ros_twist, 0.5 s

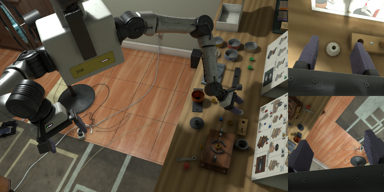R 521 -168 587, 18 19 -96, 4 -98 -18, 94. L 423 607 56, 60 55 -57, 68 -74 0, 59. Camera 981 -41 1202, -60 17 -78, 42 90 -14

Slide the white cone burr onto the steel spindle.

right_twist: {linear: {x: 0.000, y: 0.000, z: 0.000}, angular: {x: 0.00, y: 0.00, z: 0.00}}
right_gripper: {position: 0.094}
left_twist: {linear: {x: 0.017, y: 0.017, z: -0.044}, angular: {x: 0.00, y: 0.00, z: 0.00}}
left_gripper: {position: 0.046}
